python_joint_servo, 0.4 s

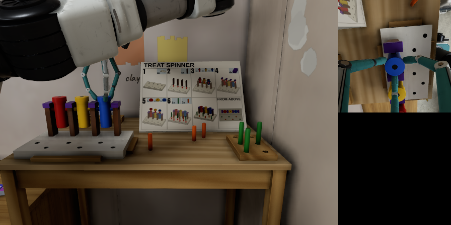R joints 124 51 -105 116 -70 91 92, 418 -157 157, -2 0 -100, -87 50 2, 39, tips 0 -26 198, 23 13 199, -22 13 199. Torso joints 280. Camera -298 -439 287, 97 9 -24, 9 -100 -1
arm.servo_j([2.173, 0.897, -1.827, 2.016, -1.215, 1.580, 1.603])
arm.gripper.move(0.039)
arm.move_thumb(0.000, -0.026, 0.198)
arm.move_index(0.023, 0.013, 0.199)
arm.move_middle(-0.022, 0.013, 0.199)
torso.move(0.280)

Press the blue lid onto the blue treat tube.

arm.servo_j([2.193, 0.894, -1.833, 2.011, -1.199, 1.584, 1.600])
arm.gripper.move(0.045)
arm.move_thumb(0.000, -0.029, 0.199)
arm.move_index(0.026, 0.015, 0.199)
arm.move_middle(-0.026, 0.015, 0.199)
